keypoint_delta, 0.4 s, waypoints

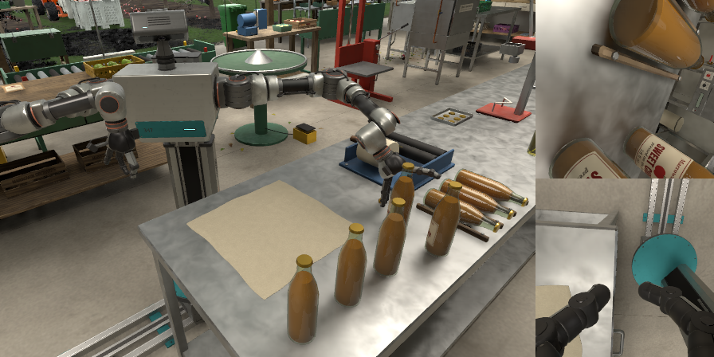R -449 552 973, 0 100 0, -73 0 69, 24, tips 0 -22 145, 23 103 129, 0 19 146, -23 103 129. L 464 661 993, 59 71 -38, 60 -70 -38, 126, tips 0 102 125, 23 -102 129, 0 -102 129, -23 -103 129. Base. Camera 742, -1 51 86, 100 2 0

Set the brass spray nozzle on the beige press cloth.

R500500500503500497497500503t500501500i500500500m500501500r500500500 L497492503495508497492501504t500500500i500500500m500500500r500500500 B500500500
